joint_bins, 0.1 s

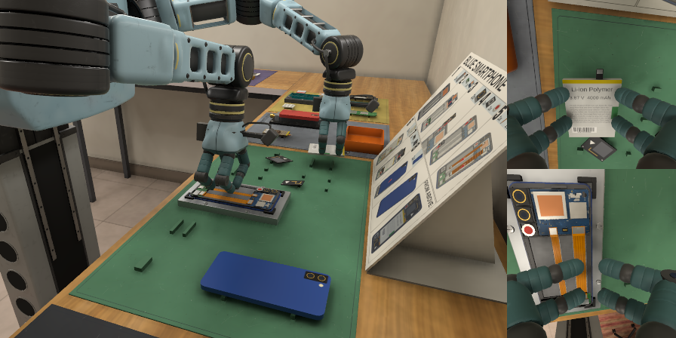R joints 94 17 -102 104 -90 88 -4, 391 -30 35, 1 -16 -99, 0 -99 16, 13, tips 19 -15 109, 19 15 109, -19 14 109, -19 -14 109. L joints 107 40 -123 83 -74 70 -48, 544 247 35, 0 0 -100, 10 -100 0, 44, tips 19 30 115, 19 -30 115, -19 -29 115, -19 31 115. Torso joints 655. Base. Camera 619 -554 349, -28 86 -42, 95 32 2

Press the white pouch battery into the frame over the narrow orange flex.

129 133 130 129 130 128 124 61 128 119 128 128 137 128 128 136 128 128 119 128 130 128 128 132 128 129 131 66 128 128 128 128 128 128 128 128 128 128 128 128 128 128 128 128
